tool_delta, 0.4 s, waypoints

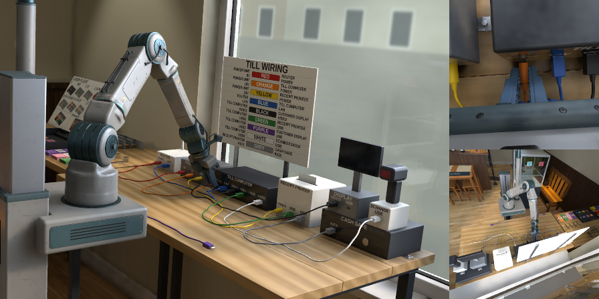R -3 554 2166, 38 87 31, 63 0 -77, 12. Base. Camera 1410, 1 19 98, 100 -7 0

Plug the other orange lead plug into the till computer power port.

R514500509500501500488 B500500500
